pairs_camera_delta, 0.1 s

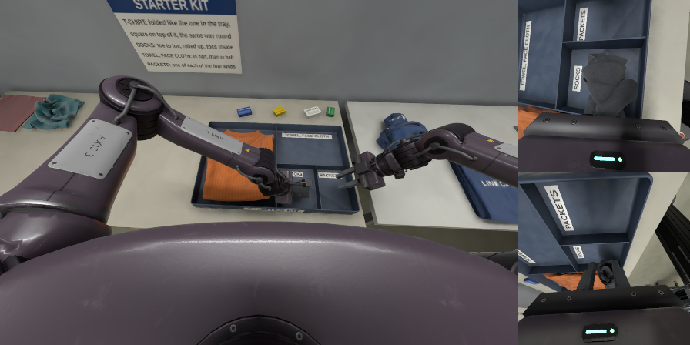R 294 31 614, -54 38 75, 0 89 -45, 31. L 127 65 672, 42 16 89, -4 99 -16, 17. Base. Head 0 63. Camera 713, 0 -45 -89

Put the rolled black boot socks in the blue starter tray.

L: position x=+0 y=+3 z=+5 rotation rx=+0.1 ry=+0.1 rz=+0.1 grip=-7 | base forward=+0 left=+0 turn_left=+0.0 | head pan=+0.1 tilt=+0.0
